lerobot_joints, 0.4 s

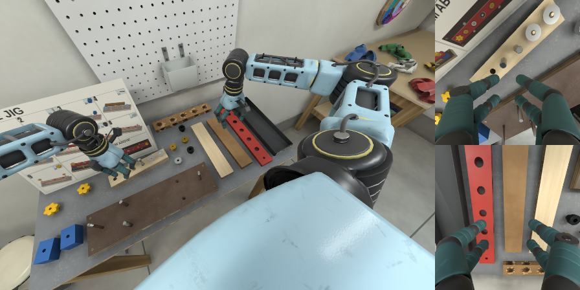R joints 63 82 -67 113 85 -88 -50, 412 -373 121, 0 0 -100, 16 99 0, 63, tips 19 -40 131, 19 40 131, -19 40 131, -19 -39 131. L joints 100 18 -115 85 -77 70 -78, 494 52 90, -1 0 -100, -77 -64 1, 24, tips 19 20 131, 19 -20 131, -19 -20 131, -19 20 131. Torso joints 688. Base. Camera 109 -48 577, 43 -37 -82, -64 -76 0
{"right_j1.pos": 63.2, "right_j2.pos": 81.8, "right_j3.pos": -67.4, "right_j4.pos": 113.4, "right_j5.pos": 84.8, "right_j6.pos": -87.5, "right_j7.pos": -49.7, "right_grip.pos": 57, "right_thumb_x.pos": 18.6, "right_thumb_y.pos": -39.7, "right_thumb_z.pos": 130.9, "right_index_x.pos": 18.6, "right_index_y.pos": 39.6, "right_index_z.pos": 131.3, "right_middle_x.pos": -18.6, "right_middle_y.pos": 39.6, "right_middle_z.pos": 131.3, "right_ring_x.pos": -18.6, "right_ring_y.pos": -39.4, "right_ring_z.pos": 131.3, "left_j1.pos": 100.2, "left_j2.pos": 17.7, "left_j3.pos": -115.0, "left_j4.pos": 84.7, "left_j5.pos": -77.0, "left_j6.pos": 69.9, "left_j7.pos": -77.6, "left_grip.pos": 22, "left_thumb_x.pos": 18.6, "left_thumb_y.pos": 20.3, "left_thumb_z.pos": 131.2, "left_index_x.pos": 18.6, "left_index_y.pos": -20.0, "left_index_z.pos": 130.9, "left_middle_x.pos": -18.6, "left_middle_y.pos": -20.1, "left_middle_z.pos": 130.8, "left_ring_x.pos": -18.6, "left_ring_y.pos": 19.9, "left_ring_z.pos": 130.8, "t1.pos": 688.4, "forward.pos": 0.0, "left.pos": 0.0, "turn_left.pos": 0.0}

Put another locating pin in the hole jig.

{"right_j1.pos": 63.2, "right_j2.pos": 81.8, "right_j3.pos": -67.4, "right_j4.pos": 113.4, "right_j5.pos": 84.8, "right_j6.pos": -87.5, "right_j7.pos": -49.7, "right_grip.pos": 57, "right_thumb_x.pos": 18.6, "right_thumb_y.pos": -39.9, "right_thumb_z.pos": 130.9, "right_index_x.pos": 18.6, "right_index_y.pos": 40.0, "right_index_z.pos": 131.3, "right_middle_x.pos": -18.6, "right_middle_y.pos": 40.0, "right_middle_z.pos": 131.3, "right_ring_x.pos": -18.6, "right_ring_y.pos": -39.8, "right_ring_z.pos": 131.3, "left_j1.pos": 98.4, "left_j2.pos": 14.8, "left_j3.pos": -114.6, "left_j4.pos": 79.1, "left_j5.pos": -77.2, "left_j6.pos": 69.6, "left_j7.pos": -79.9, "left_grip.pos": 22, "left_thumb_x.pos": 18.6, "left_thumb_y.pos": 20.3, "left_thumb_z.pos": 131.1, "left_index_x.pos": 18.6, "left_index_y.pos": -20.0, "left_index_z.pos": 130.9, "left_middle_x.pos": -18.6, "left_middle_y.pos": -20.2, "left_middle_z.pos": 130.8, "left_ring_x.pos": -18.6, "left_ring_y.pos": 19.4, "left_ring_z.pos": 130.8, "t1.pos": 688.4, "forward.pos": 0.1, "left.pos": 0.0, "turn_left.pos": 0.0}
